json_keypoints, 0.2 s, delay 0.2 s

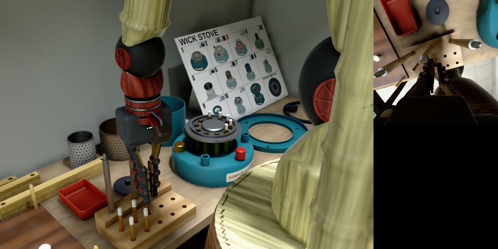R 379 13 97, 1 0 -100, -34 -94 -1, 7. Camera -80 435 564, 57 -68 -46, -77 -64 -1
{"arm": {"points": [378.1, 12.3, 217.0, 383.4, 25.3, 97.1, 374.3, 0.3, 97.0]}}

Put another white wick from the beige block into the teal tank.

{"arm": {"points": [377.5, 12.5, 293.2, 381.5, 22.4, 173.2, 374.6, 3.6, 173.1]}}
